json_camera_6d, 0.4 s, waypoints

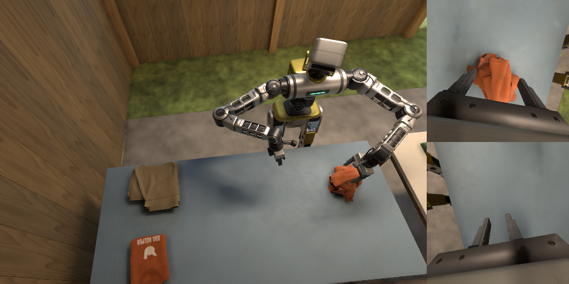R 348 97 1333, 29 62 73, 13 73 -67, 32. L 720 163 1325, -25 52 82, -8 -85 52, 90. Base. Camera 1426, -6 -52 -85
{"right": {"position": [0.348, 0.097, 1.333], "rotation": [0.947, -0.291, -0.134, 0.130, 0.733, -0.668], "gripper": 0.032}, "left": {"position": [0.720, 0.163, 1.325], "rotation": [-0.966, -0.062, -0.253, -0.080, -0.853, 0.516], "gripper": 0.090}, "base": [0.000, 0.000, 0.000]}

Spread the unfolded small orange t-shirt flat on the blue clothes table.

{"right": {"position": [0.348, 0.097, 1.333], "rotation": [0.947, -0.291, -0.134, 0.130, 0.733, -0.668], "gripper": 0.032}, "left": {"position": [0.716, 0.163, 1.330], "rotation": [-0.969, -0.054, -0.241, -0.080, -0.853, 0.516], "gripper": 0.052}, "base": [0.000, 0.000, 0.000]}
